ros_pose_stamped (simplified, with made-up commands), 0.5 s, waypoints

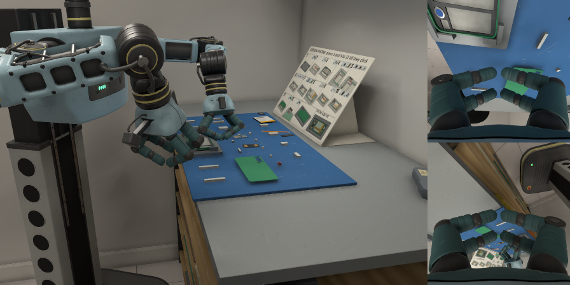R 418 -321 139, 7 33 -94, -98 19 0, 4, tips 19 -10 109, 19 10 109, -19 9 109, -19 -10 109. L 433 22 57, 17 -29 -94, 85 53 0, 5, tips 19 11 109, 19 -10 109, -19 -10 109, -19 10 108. Base. Camera 651 -918 401, -23 91 -33, 97 24 -1
right_pose: {position: {x: 0.4184, y: -0.3207, z: 0.1388}, orientation: {x: -0.628, y: 0.759, z: 0.109, w: 0.134}}
right_gripper: {position: 0.0037}
right_thumb: {thumb_x: 0.0186, thumb_y: -0.0098, thumb_z: 0.1092}
right_index: {index_x: 0.0186, index_y: 0.0101, index_z: 0.1091}
right_middle: {middle_x: -0.0186, middle_y: 0.0095, middle_z: 0.1087}
right_ring: {ring_x: -0.0186, ring_y: -0.0103, ring_z: 0.1089}
left_pose: {position: {x: 0.4331, y: 0.0221, z: 0.0570}, orientation: {x: 0.480, y: 0.861, z: -0.084, w: 0.147}}
left_gripper: {position: 0.0051}
left_thumb: {thumb_x: 0.0186, thumb_y: 0.0108, thumb_z: 0.1086}
left_index: {index_x: 0.0186, index_y: -0.0105, index_z: 0.1088}
left_middle: {middle_x: -0.0186, middle_y: -0.0105, middle_z: 0.1085}
left_ring: {ring_x: -0.0186, ring_y: 0.0101, ring_z: 0.1085}
base: {forward: 0.0000, left: 0.0000, turn_left: 0.000}

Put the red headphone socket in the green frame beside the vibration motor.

right_pose: {position: {x: 0.4182, y: -0.3210, z: 0.1387}, orientation: {x: -0.628, y: 0.759, z: 0.109, w: 0.134}}
right_gripper: {position: 0.0039}
right_index: {index_x: 0.0186, index_y: 0.0110, index_z: 0.1093}
right_middle: {middle_x: -0.0186, middle_y: 0.0095, middle_z: 0.1086}
right_ring: {ring_x: -0.0186, ring_y: -0.0104, ring_z: 0.1088}
left_pose: {position: {x: 0.6080, y: -0.0035, z: 0.0470}, orientation: {x: 0.413, y: 0.894, z: -0.073, w: 0.157}}
left_gripper: {position: 0.0054}
left_thumb: {thumb_x: 0.0186, thumb_y: 0.0109, thumb_z: 0.1086}
left_index: {index_x: 0.0186, index_y: -0.0104, index_z: 0.1086}
left_middle: {middle_x: -0.0186, middle_y: -0.0106, middle_z: 0.1085}
left_ring: {ring_x: -0.0186, ring_y: 0.0093, ring_z: 0.1084}
base: {forward: -0.0001, left: 0.0000, turn_left: 0.000}
